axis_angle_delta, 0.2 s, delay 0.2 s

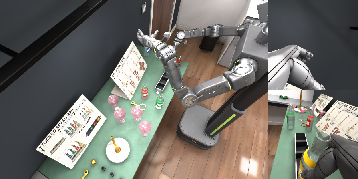R 512 -59 170, -38 27 -88, 54 84 2, 50, tips 13 9 104, 17 70 106, 3 72 105, -11 68 102, -23 68 92. L 617 264 637, 41 -91 -11, -91 -41 0, 81, tips 13 10 103, 18 -89 104, 3 -90 105, -11 -90 102, -24 -88 86. Base. Camera 303 946 1205, 29 -46 -84, -87 -49 -3

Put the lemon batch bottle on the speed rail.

right position: 0.0 0.0 -0.6; rotation: -0.30 -0.38 0.87 1.7; gripper: 3.5; thumb: 0.1 2.2 -0.3; index: -0.1 -1.0 -0.1; middle: 0.1 -0.8 -0.2; ring: 0.1 -0.4 0.0; little: 0.0 0.0 0.0
left position: 0.0 0.0 0.0; rotation: 0.93 0.33 0.16 0.1
base: 0.0 0.0 0.0
